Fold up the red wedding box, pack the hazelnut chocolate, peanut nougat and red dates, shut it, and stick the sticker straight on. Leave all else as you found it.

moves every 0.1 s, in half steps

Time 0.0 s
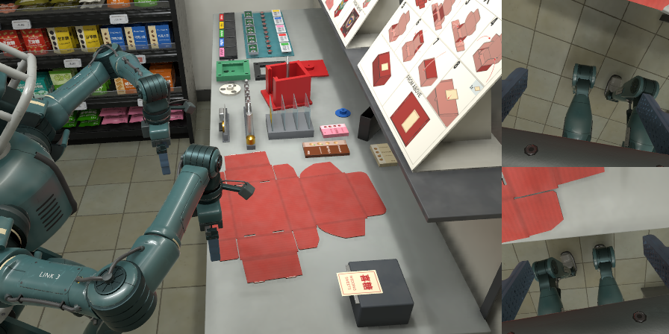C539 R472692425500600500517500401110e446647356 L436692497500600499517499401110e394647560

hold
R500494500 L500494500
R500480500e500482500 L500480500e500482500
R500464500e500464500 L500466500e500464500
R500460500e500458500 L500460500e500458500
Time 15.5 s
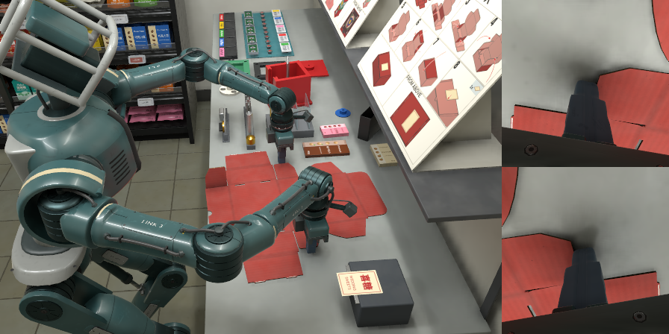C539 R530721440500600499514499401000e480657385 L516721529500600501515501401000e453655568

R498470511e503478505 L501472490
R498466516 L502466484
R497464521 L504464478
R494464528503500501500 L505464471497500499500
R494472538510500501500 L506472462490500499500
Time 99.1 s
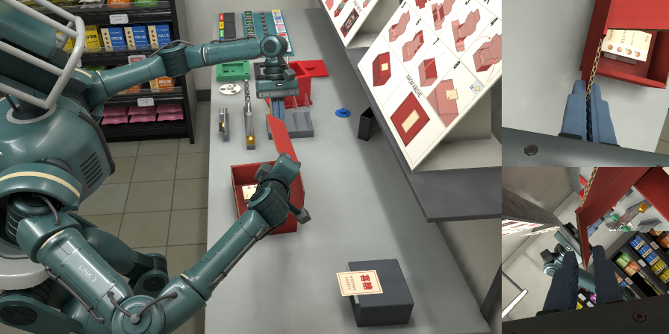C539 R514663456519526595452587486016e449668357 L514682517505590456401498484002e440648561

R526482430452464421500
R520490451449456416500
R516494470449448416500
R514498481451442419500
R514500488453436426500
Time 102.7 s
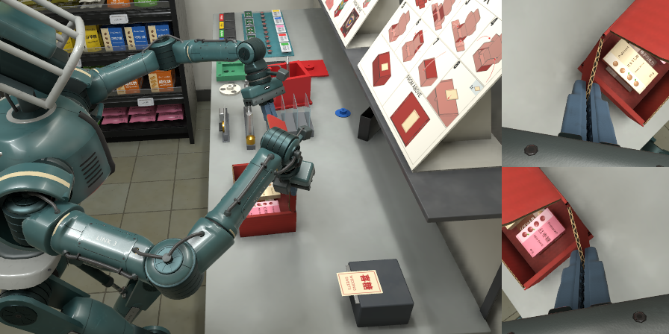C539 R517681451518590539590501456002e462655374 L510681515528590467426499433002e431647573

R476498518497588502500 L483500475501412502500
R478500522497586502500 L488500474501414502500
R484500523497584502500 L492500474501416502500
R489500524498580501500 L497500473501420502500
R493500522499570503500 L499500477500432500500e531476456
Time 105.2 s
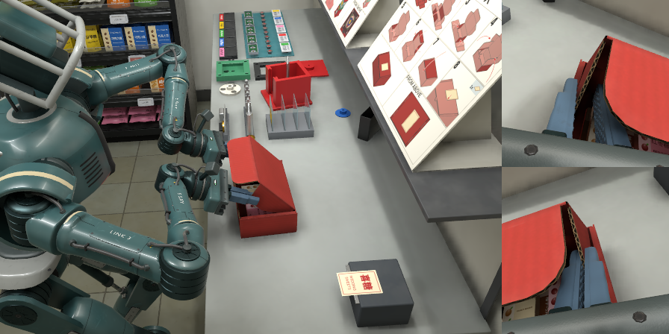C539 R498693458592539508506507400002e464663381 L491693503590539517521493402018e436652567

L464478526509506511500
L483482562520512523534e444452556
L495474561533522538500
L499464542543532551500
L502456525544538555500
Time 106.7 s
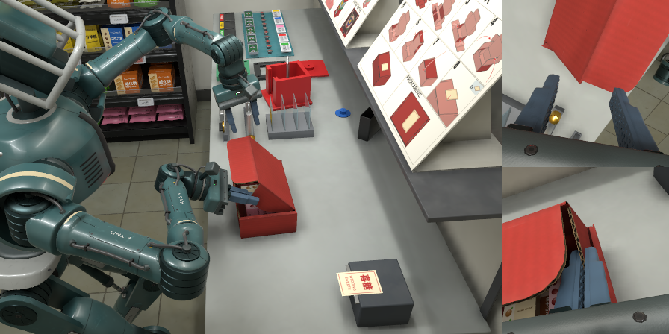C539 R498693458592539508506506400002e464664381 L491670501516599502405516472052e436622556

L510516414500526514500
L508534430499510506500
R500500500501500502516 L506552458e518518473
L503548483501500497500
R496500501502500499500 L499530496499500496500
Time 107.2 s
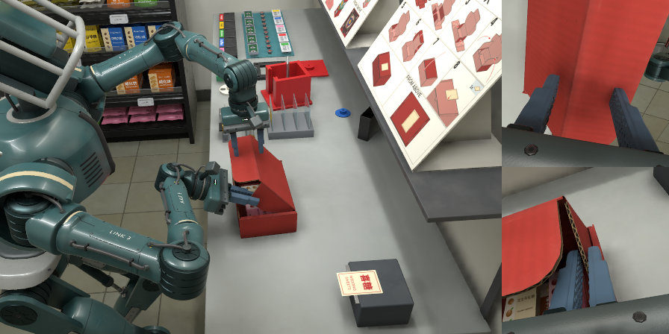C539 R498693458592540508505506400008e464663381 L492678484505600501401505490052e444627544

R474490498 L500516500499500496500
R459480489501500502500e502488499
R479482454502498511500
R512492420504492521500
R543504424510486541500 L497504499
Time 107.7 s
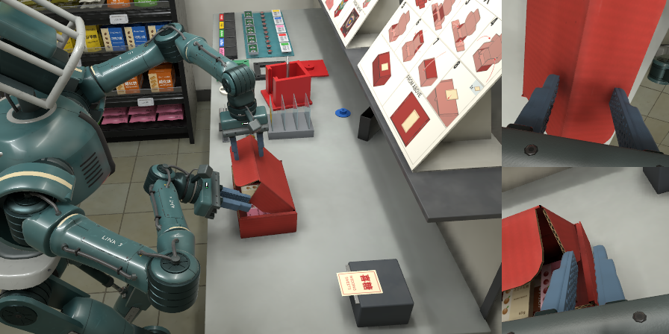C539 R494690448588546511508509401018e459660369 L492681484507600501401507490052e444628545

R563510446516480557482e429460393 L496508498501500497500
R578512470522476562500e449472433 L496512501501500494500
R584512482525476563500e479502476 L496512501501500494500
R582514496525476560500e509526513 L497510499
R573522509525476556500 L498510501501500497500
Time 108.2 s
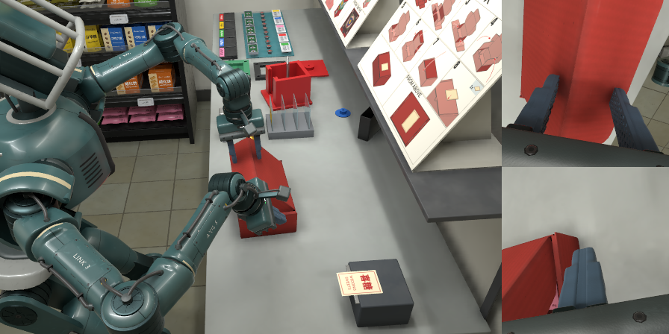C539 R514693439546580539515536408000e450657355 L491683484510599501401511490052e443628546

R565528515522478551500 L498510501499500496500
R549528523519482543500 L498508501
R536530529520484537500 L500504500
R532532529519484536500
R528534539515486531500
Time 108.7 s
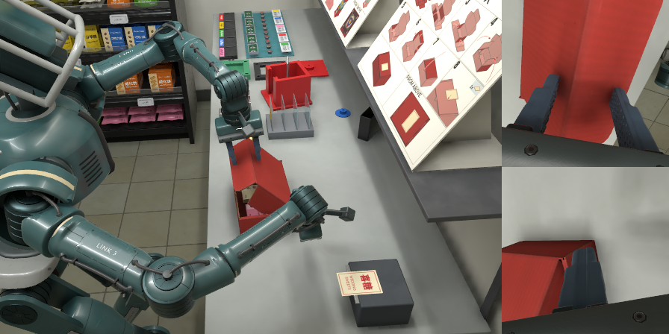C539 R527701445504580560511559420000e461663374 L491684484513599501401513490052e443627547

R515546567510492519500
R503554584504498509500
R496554584501500504500
R487544571
R476526547
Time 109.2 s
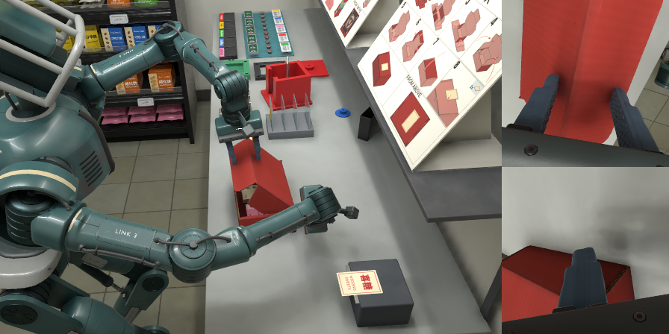C539 R528714465493576564508564424000e466670394 L491684484512599501401512490053e443627547

R473510528e495506482
R485504510
R495500503
hold
hold
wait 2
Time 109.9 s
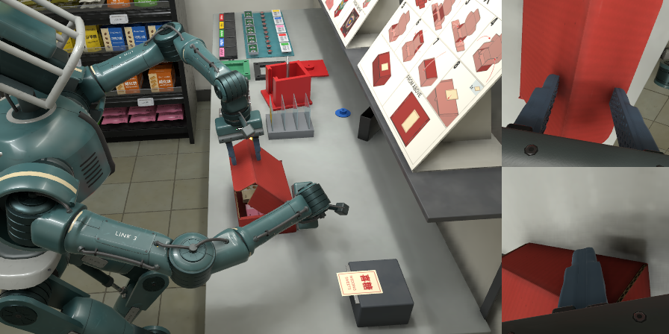C539 R524715469493577564508564424000e466670392 L491684484512599501401512490053e443628547

R502502499
hold
hold
R492500498 L503510501503498486500
R484500498 L503520501504498473500
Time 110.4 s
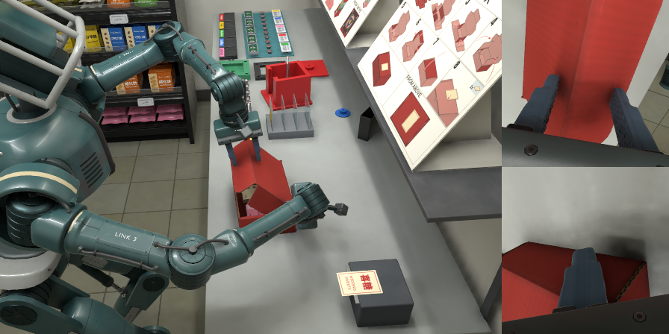C539 R523715469493577564508564424000e466671392 L491686484519598502402519489052e443628548

R487500499 L506524501505498471500
R494500502 L511522502503500472500e494494509
L513524501504500473500e496494505
L513522501503500476500e498498501
L513522501502500482500
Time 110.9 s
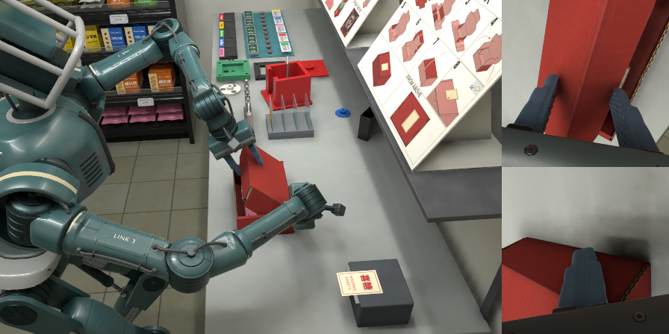C539 R522716469493577564508564424000e465671390 L493691484542591505410542490053e441627550

L512524504502500484500
L507528503501500487500
L501530502502498489500
L498530501
L497530499501500497500
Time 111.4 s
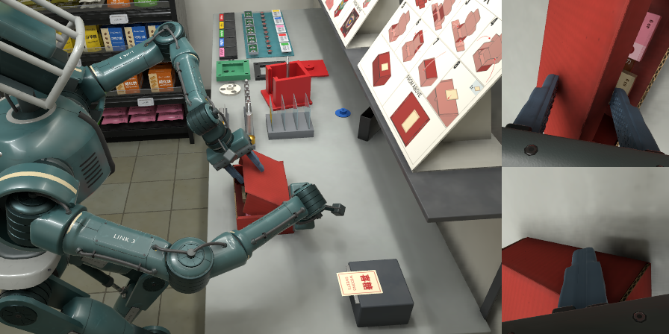C539 R522715469494577564508564424000e465671390 L493697484551586506415551490053e442629550

L497526499501500497500
L497520499501500497500
L500514500
hold
hold
hold
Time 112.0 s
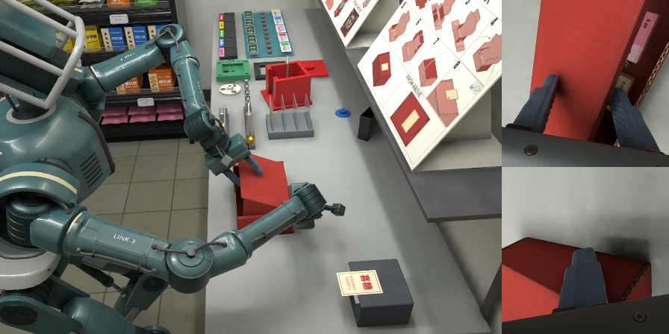C539 R522715469493577564508564424000e465671390 L493700484553584506416554491053e443631550

L494506502497502528505
L484506501494506557515
L478506500492506563500
R502500499 L479508497493502558505
R508496494 L483514497495500551500
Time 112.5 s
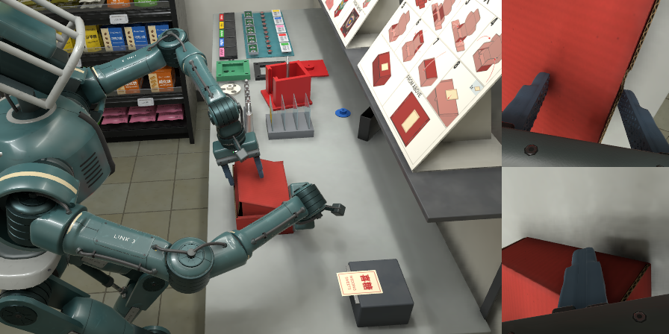C539 R522715469493577564508564424000e465671390 L490701484516599502402516492070e444634548

R514486488 L487516499495500544500
R514460467 L492518498495502532500e511520481
R508434444 L494518499497500524500
R498416432 L496518498498500516500
R488418436 L497518499
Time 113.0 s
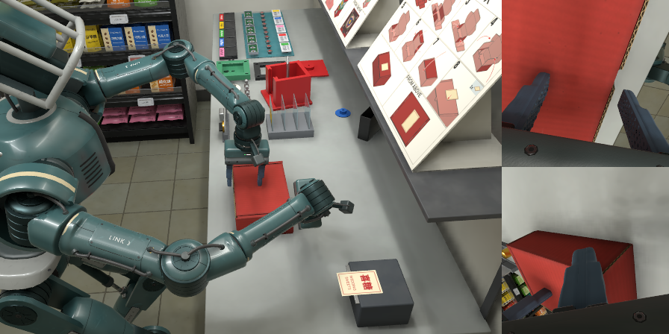C539 R524702458494577564508564424000e465665383 L488705484490600499401490492070e447639543

R491448461 L497512499499500506500
R498486487 L496510498
R502502499 L496496498
L497480499
L498454504
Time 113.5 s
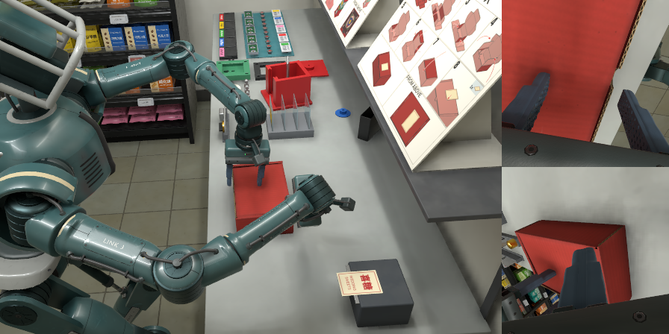C539 R523696453493577564508564424000e463663378 L488704484489599499401489492070e447639543

L497440507
L497460507
L499486503
hold
hold
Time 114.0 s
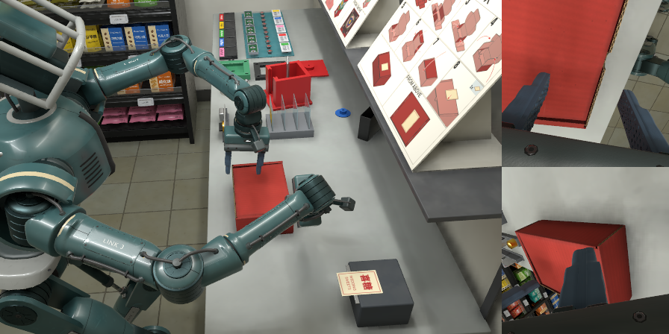C539 R523696453493577564508564424000e463663378 L488695485488599499401488492070e446636544

R506502470491486465500e482488459
R511502437480474430528
R511500423471468421500
R511502426467468421500
R512504425462468422500
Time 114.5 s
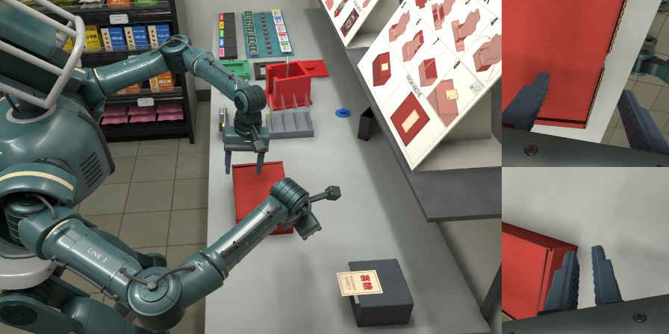C539 R525696437527583549553530421019e455660362 L488695485488599499401488492070e447636544

R511504423457468428500
R512502425451468429500
R512502425447470432500
R512504425444472434500
R512502425441476436500
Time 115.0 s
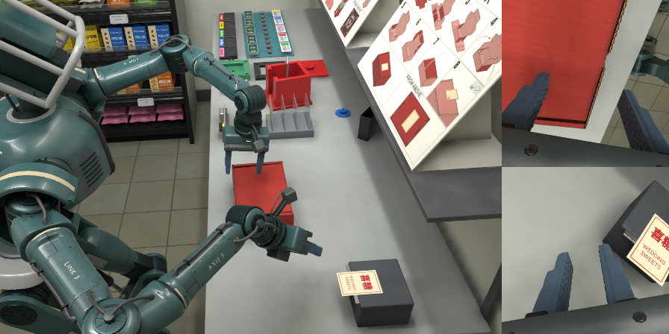C539 R528697418564572527570459442028e441659347 L488695485488599499401488492070e447636544

R512502425437480438500
R512502425434484441500
R512502435440488449500
R511500447452492460500e481504489
R506500470470498477500
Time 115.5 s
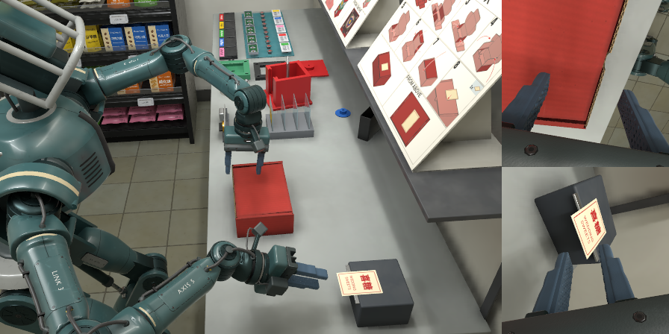C539 R530698398593537506538407497028e431662340 L488695485488599499401488492070e446636544

hold
R500498500499500498500
hold
hold
R516514509501500490500
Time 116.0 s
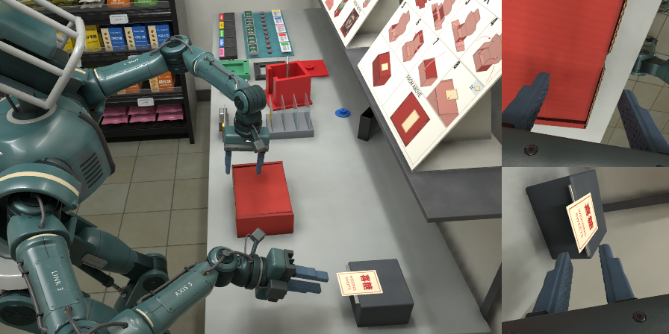C539 R531697397594533505533406502028e431662340 L488695485488599499401488492070e446636544

R531526518503500479500
R539526520502500477500
R540518514501500480500
R537510509
R529506505501500497500
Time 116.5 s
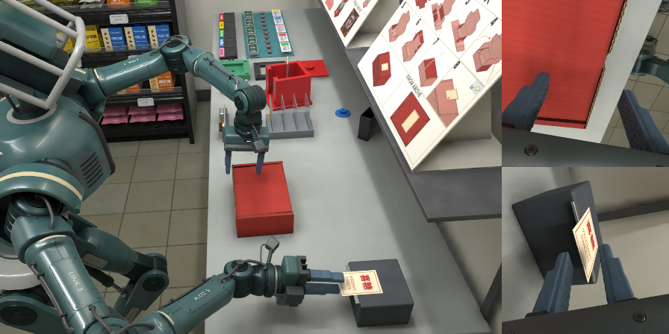C539 R542703401598518505518402501028e437670346 L488695485488599499401488492070e446636544

R517500501
hold
hold
R500500500500500500495
hold
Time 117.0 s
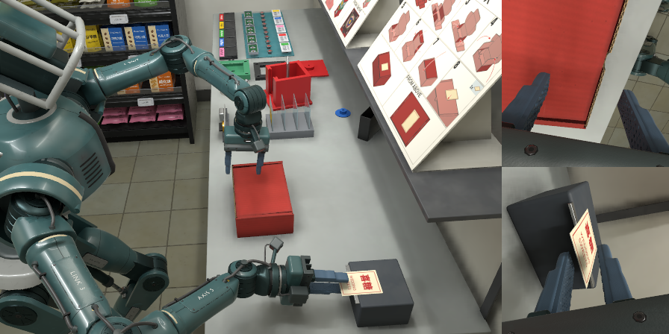C539 R543703401598518505518402501026e438671347 L488695485488599499401488492070e446636544

R500500500500500500495
R498500501500500500495
R498500501500500500495
R500500500500500500495
R502500499500500500495
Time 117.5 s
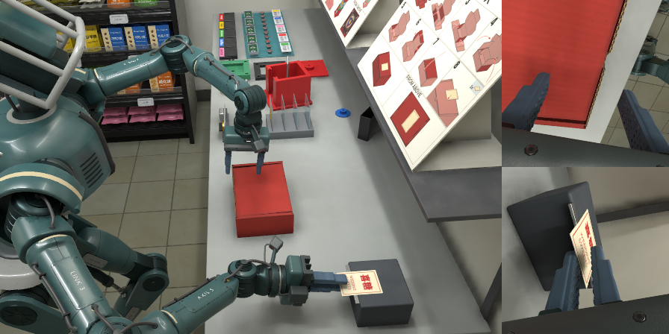C539 R543703401598518505517402501011e438671347 L488695485488599499401488492070e446636544

R500500500500500500496
R501500502500500500497
R500500500500500500497
hold
hold
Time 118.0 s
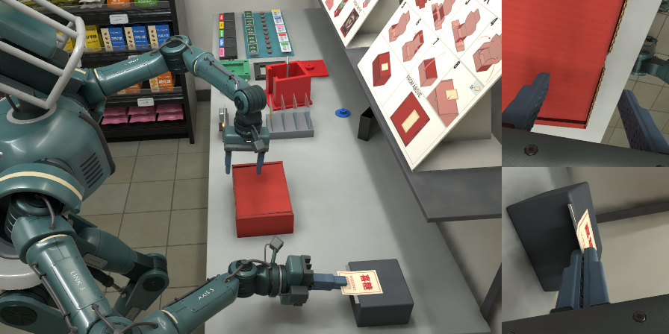C539 R543703401598517505517402501001e439671347 L488695485488599499401488492070e446636544

hold
hold
hold
hold
R500500500
hold
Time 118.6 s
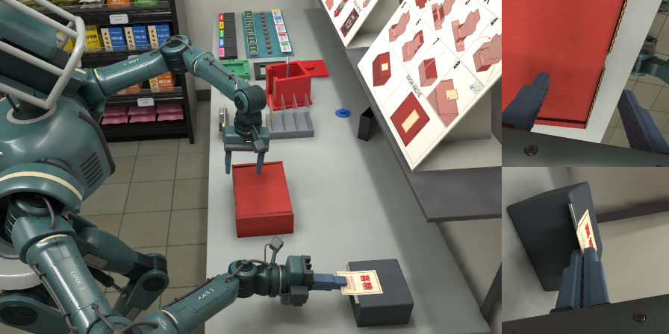C539 R543703401598518505517402501000e439671347 L488695485488599499401488492070e446636544

hold
hold
hold
hold
hold
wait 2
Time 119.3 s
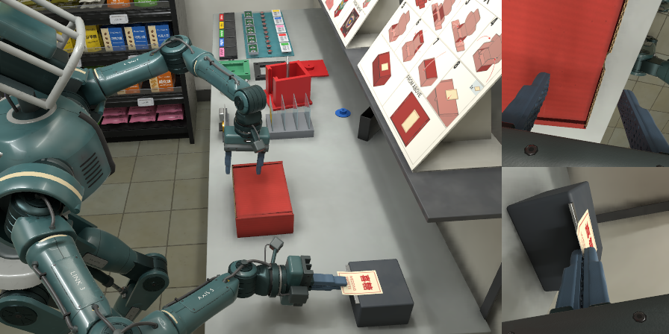C539 R543703401598517505517402501001e439671347 L488695485488599499401488492070e446636544

hold
hold
hold
hold
hold
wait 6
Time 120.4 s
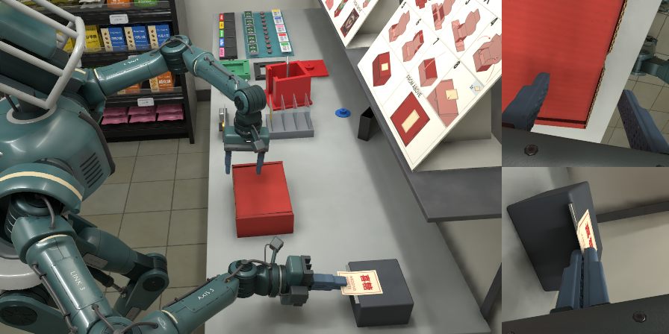C539 R543703401598517505517402501000e439671347 L488695485488599499401488492070e446636544

hold
hold
hold
hold
hold
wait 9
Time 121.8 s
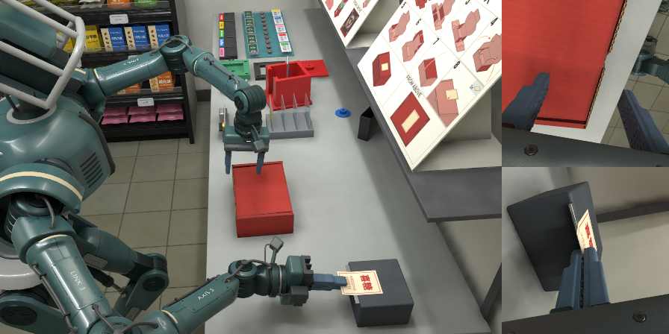C539 R543703401598517505517402501001e439671347 L488695485488599499401488492070e446636544

R500498500
R498492501
R497484499
R496476498
R493470500
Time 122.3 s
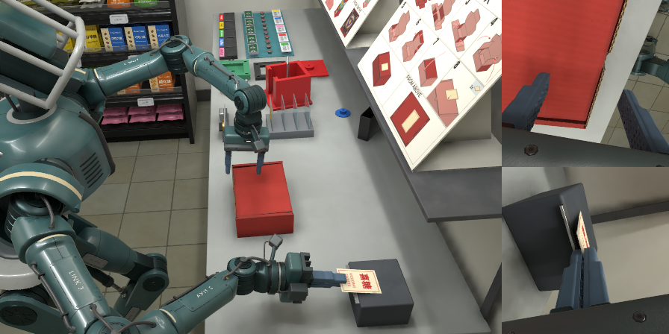C539 R542700401598517505517402501000e438669346 L488695485488599499401488492070e446636544

R484464498
R479464497
R484478498
R496492501
hold
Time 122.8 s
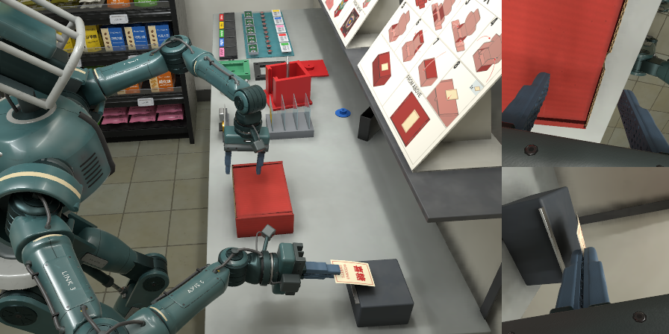C539 R539693401598518505518402501000e436666344 L488695485488599499401488492070e446636544

hold
R477488537
R454478576501500504500e524498518 L503500501502496499500
R441474599500500507500e539496529 L516498502505466497500e502488492
R437478607498498508500 L532496501507434496460e500484486
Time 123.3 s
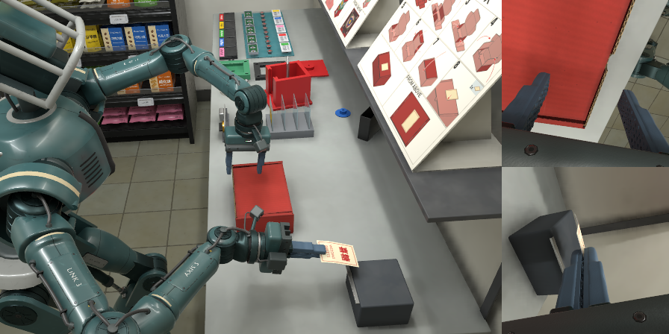C539 R531689414598520505520402501000e440666347 L489694485489599499402489481070e447635543

R434484611498498508500 L537494502508422494460
R433486612500498507500 L538494503508418494460
R433490612501498509500e559518578 L537494502507418493460
R434498611501500509500e560518594 L539496501506420494461
R434504611500498507500e555520608 L539496501506418494500
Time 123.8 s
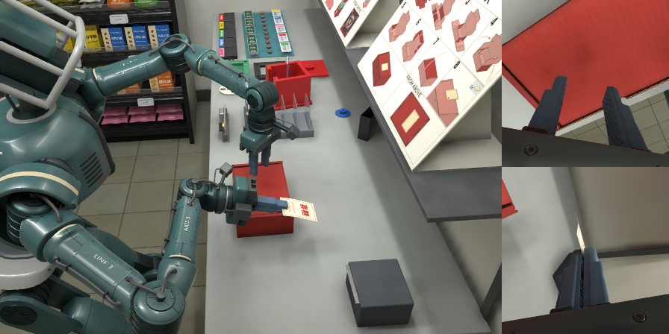C539 R513686445596528507528404501000e456671367 L500693485495600500443497418033e448633537

R434512611499498506500 L537496502503418493500
R437514604499500506500 L537494502503420493500e502494477
R440518595499500506500 L535496503503424493500e502492474
R449518575499500506500 L522496500502454496500
R462514554499500506500 L507498500499484498500
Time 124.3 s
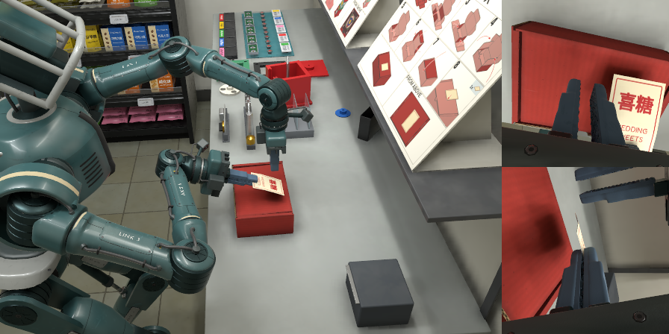C539 R496690472594533507533406502000e464678397 L509692486500600500506500400012e449632531

R478506529 L500500500
R494502509
hold
hold
R508514502500502500500 L494506484
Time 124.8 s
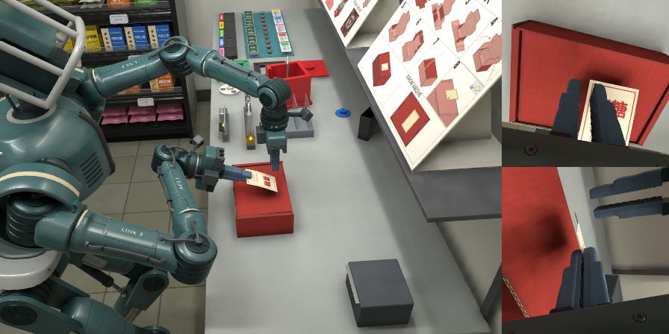C539 R494691476594534507534406502000e464679401 L509692486500600500508500400012e449632531

R516528502500504500500 L488514467
R512530499 L488522460
R503526501 L494526466
R496524501 L497532478
R493524500 L498534489
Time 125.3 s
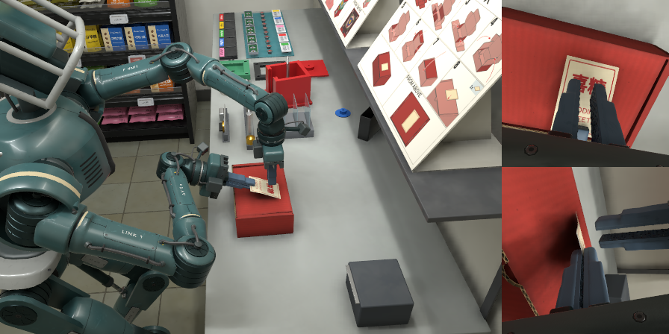C539 R496697476594534505534406502000e463682401 L507697477500600500507500400012e450635527

R494516499 L498534497
L499532498
L501528502
L501522502
L498514501e502500496
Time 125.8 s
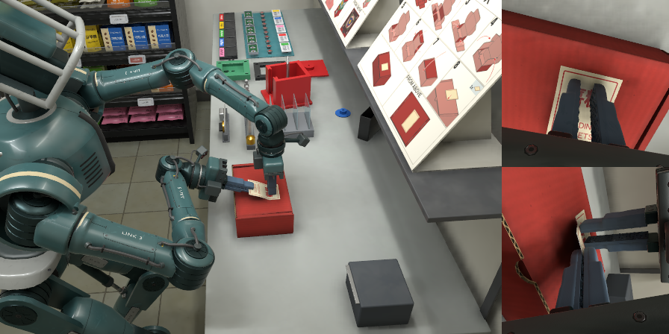C539 R495700476594534505534406502001e463683401 L506705477500600499508499400012e451638527

hold
hold
R500498500500500500512 L498512501501500502500
hold
hold
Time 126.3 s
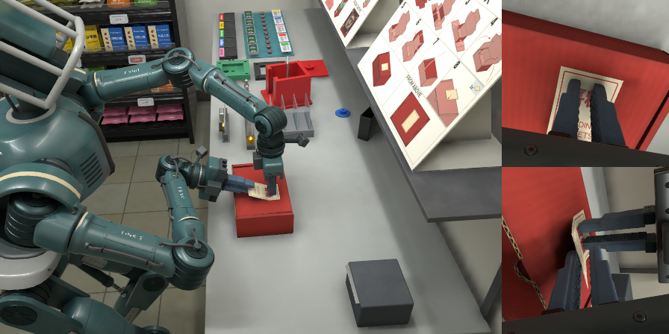C539 R495700476594534505534406502010e463683401 L506705477501600500508500400012e451638527

hold
R500502500
R490500499
R477498498e502498506
R463496498e501500512
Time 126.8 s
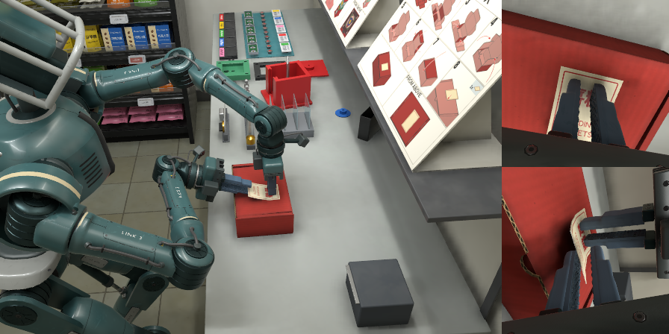C539 R493699476594534505534406502013e463683402 L506705477501600500508500400012e451638527

R455490489500500500537e498502508 L498508501
R468482449e499496462 L493498500
R491476407501502504500e496484411 L484486498
R504472390497502528500e491472386 L471488495
R507470392494500552500e483462384 L465500497
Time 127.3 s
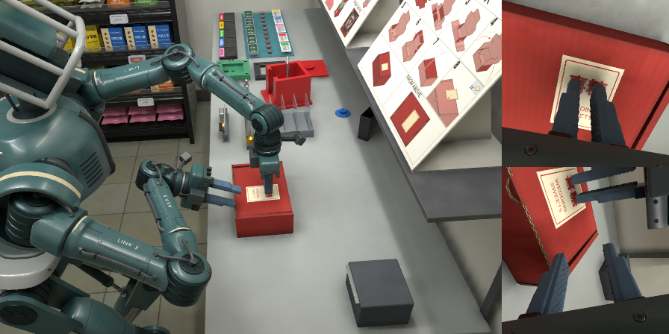C539 R486695462592538505538408502036e461680387 L504704476500600500508500400012e450635529

R511470404494498564500e479456396 L476512499
R511470411495498568500 L493514500500500500500
R509472420494498567500e481442428 L500512500
R508472430495498561500e483426439 L500508500
R506480451498500544500e487440458 L496500501
